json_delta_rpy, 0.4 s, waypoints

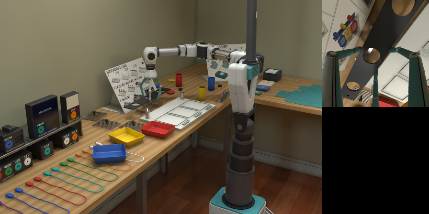R 655 -32 922, 0 0 -100, -100 0 0, 87, tips 0 -53 200, 41 25 199, -42 25 199. Base. Camera -685 2014 1794, 49 -80 -35, -85 -53 0

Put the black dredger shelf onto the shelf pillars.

{"arm": {"position": {"x": -95.9, "y": -25.5, "z": 31.1}, "rotation": {"roll": 0.0, "pitch": 0.0, "yaw": -1.4}, "grip": 0.41, "thumb": {"thumb_x": 0.0, "thumb_y": 4.1, "thumb_z": -0.1}, "index": {"index_x": -2.7, "index_y": -3.1, "index_z": -0.4}, "middle": {"middle_x": 1.9, "middle_y": -2.1, "middle_z": -0.3}}, "base": {"forward": 0.0, "left": -0.1, "turn_left": 0.0}}
